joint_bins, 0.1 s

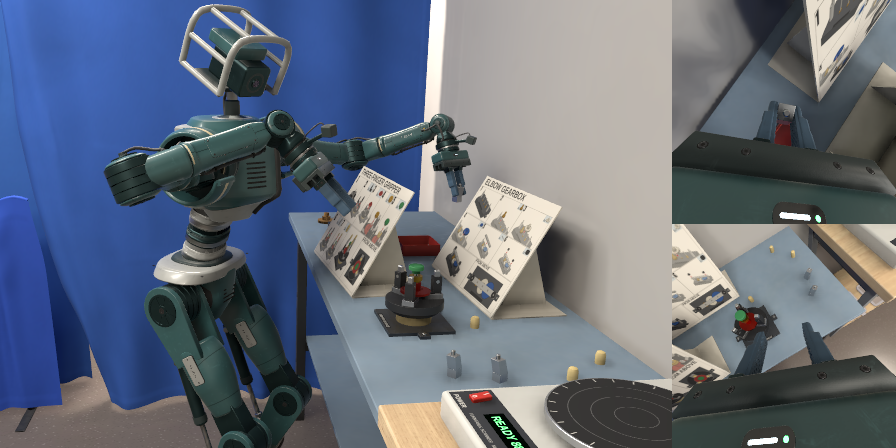R joints 109 79 -85 133 -103 73 46, 444 -276 290, 69 12 -71, 18 -98 0, 50. L joints 63 66 -39 78 -94 91 -28, 530 459 204, 35 -24 -91, -57 -82 0, 19. Torso joints 403. Base. Camera 906 -1562 580, -34 91 -23, 93 36 3

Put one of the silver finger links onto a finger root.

128 128 128 128 128 128 128 116 139 125 128 132 124 138 145 0 128 128 128 128
